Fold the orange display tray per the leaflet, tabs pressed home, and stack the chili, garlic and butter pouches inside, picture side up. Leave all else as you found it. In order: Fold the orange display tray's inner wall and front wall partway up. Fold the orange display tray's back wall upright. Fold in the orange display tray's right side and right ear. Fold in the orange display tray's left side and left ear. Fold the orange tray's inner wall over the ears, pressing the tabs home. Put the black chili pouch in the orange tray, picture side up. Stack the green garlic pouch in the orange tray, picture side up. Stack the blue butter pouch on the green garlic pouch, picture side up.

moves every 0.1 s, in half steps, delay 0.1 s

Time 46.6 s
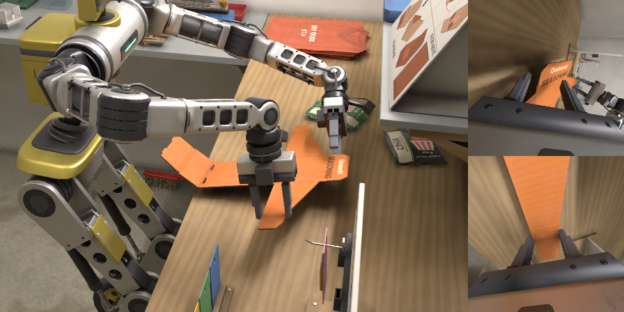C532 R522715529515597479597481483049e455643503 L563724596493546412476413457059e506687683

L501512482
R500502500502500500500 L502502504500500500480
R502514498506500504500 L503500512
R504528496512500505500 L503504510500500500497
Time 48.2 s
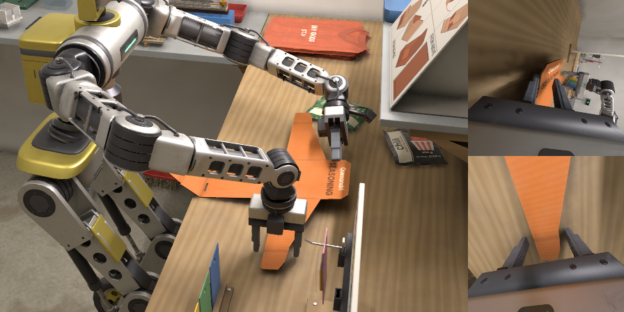C532 R524736527502600509598500481072e458657503 L563726595493546411475413457028e506688681

hold
hold
R496478506494500500500
R491458517488500503487
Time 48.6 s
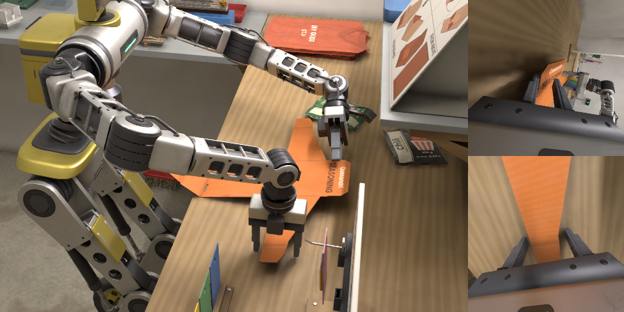C532 R524734527502600507598500481072e458656503 L563726595493546411475413457028e506688681

R483456543488500503500
R476468572490500503479e513470513
R469480593e517472517
R468490601498500500483e522478520
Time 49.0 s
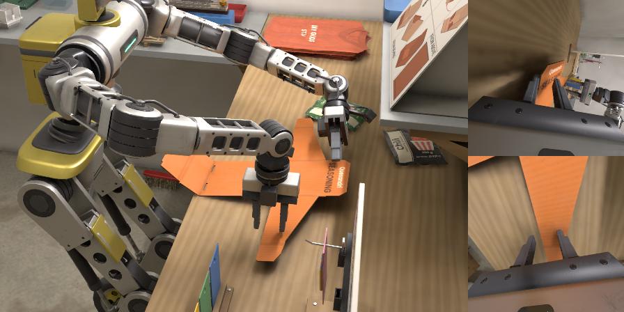C532 R519727542500600500598500481043e460649506 L563726595493546411475413457028e506688681

R466496603
R466496603502500500484
R468494603
R468496603500500500491
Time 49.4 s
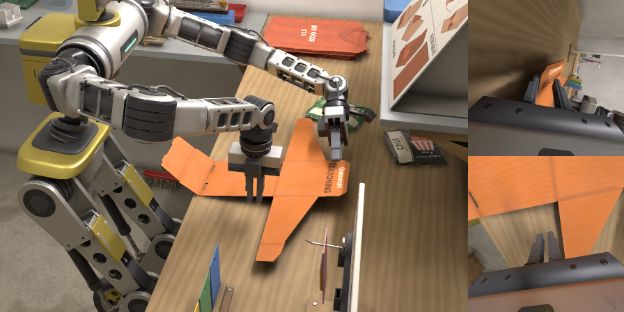C532 R512726564501600500598499481009e467647512 L563726595493546411475413457028e506688681

R468506603
R471516597
R480524576e538506549
R488528553e529510540
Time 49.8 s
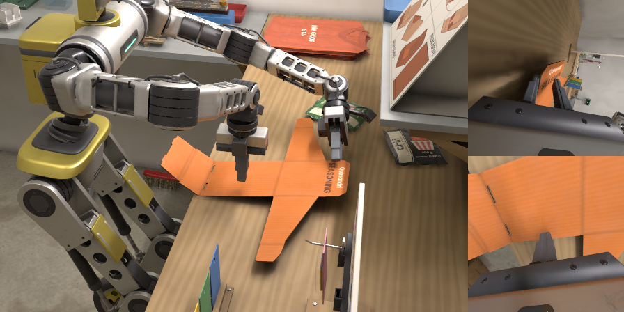C532 R506729584501600499598499481000e477647524 L563726595493546411475413457028e506688681

R494532527e518518523
R498536506e509520509
R500540498e504522502
R500536500e504522502
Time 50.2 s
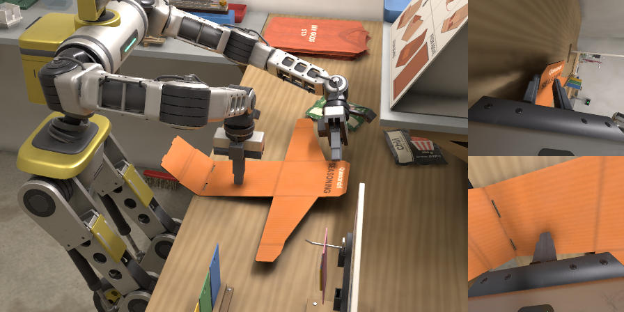C532 R505736587501600500598499481000e480651527 L563726595493546411475413457028e506688681

R498524500e504514506
R498512500e502504504
hold
hold
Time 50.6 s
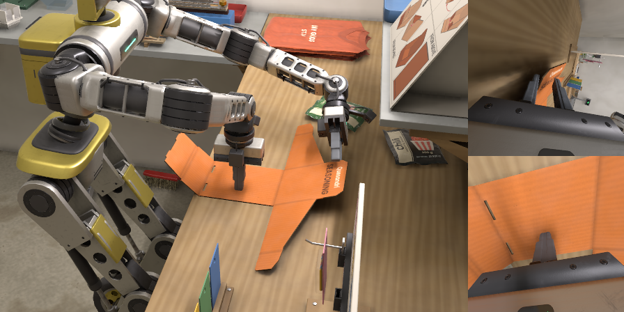C532 R505739587501600500598499481000e480652527 L563726595493546411475413457028e506688681

L498494498497502490497
L494490496494506480496
L492488495490510471500
L487484493487512463497
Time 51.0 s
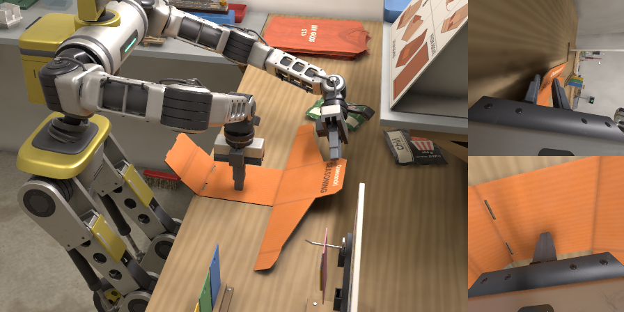C532 R505739587501600500598499481000e480652527 L562724595496543410462416462024e505690684

L483480493485514459500
L480476496485518459500
L474472500487522461500
L468468504491524463497
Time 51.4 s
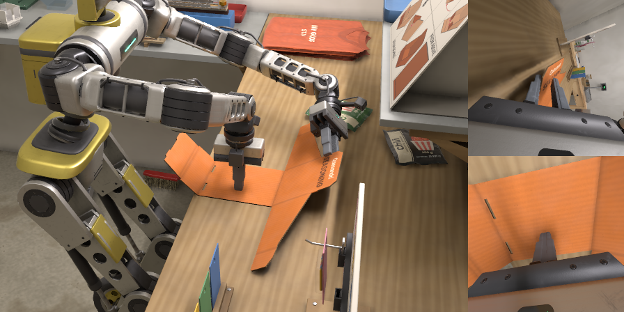C532 R505739587501600500598499481000e480652527 L558719594496534406434429477021e503693689

L462466505493526462500
L458470505495526460500
L456474507497526462500
L457476509497526462495
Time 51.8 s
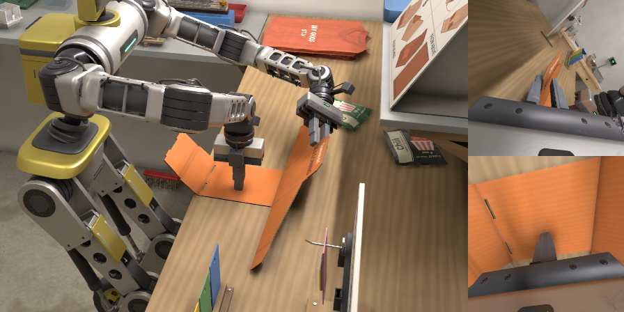C532 R505739587501600500598499481000e480652527 L549712596488533406413451494019e501693694

L454480508499526462500
L453484510499526462500
L449488510501526460500
L449492512501524462500
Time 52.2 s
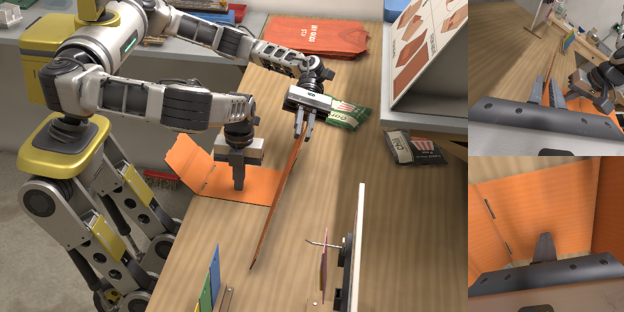C532 R505739587501600500598499481000e480652527 L539708598480538410403479513014e499692700

L457496509502518470500
L468498506502512478486
L486500503501508488500
L500500500500504494500
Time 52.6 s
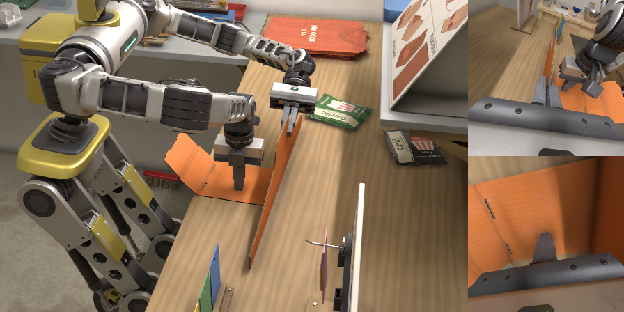C532 R505739587501600500598499481000e480652527 L532708600478542412403497522002e498692704

L504502498500500498500
hold
hold
L504500498
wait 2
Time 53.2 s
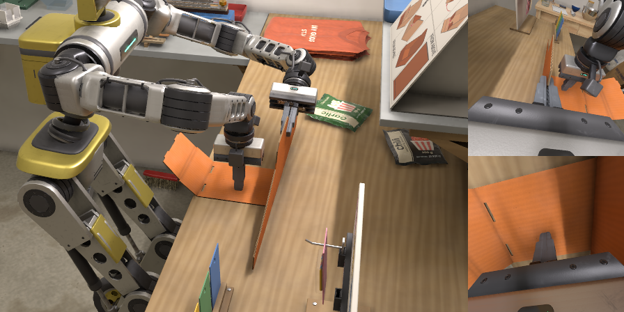C532 R505739587501600500598499481000e480652527 L532708599478542412403497523002e498692703

R500490500
R500476498500500502510 L504500498
R509472483498500502508 L512502497
R519476462494500500506 L524502496
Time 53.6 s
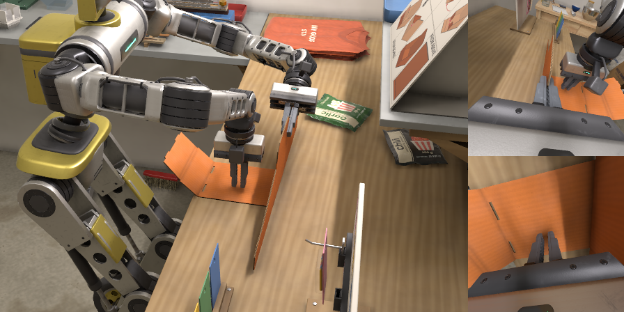C532 R506735586500600499598500481006e479650526 L533708599478542412403497523002e498692703

R532474441488500501500 L540500495500498498500
R540468425484500503511 L550500494500496498500
R544464418484500503500 L554500492
R542464417484500503511 L553502490500496498500
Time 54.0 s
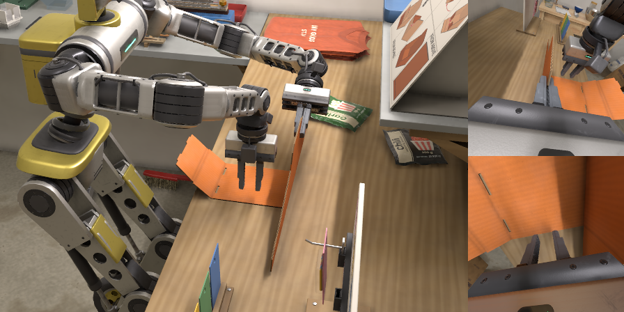C532 R514728571498599489598500481027e476646522 L543708598479542412402497522002e502691696

R542466417482500503500 L556502492
R542466417482500503510 L554502492
R542468417482500503500e496482500 L544502493500498498500
R541472415484500503500e496484500 L530502496
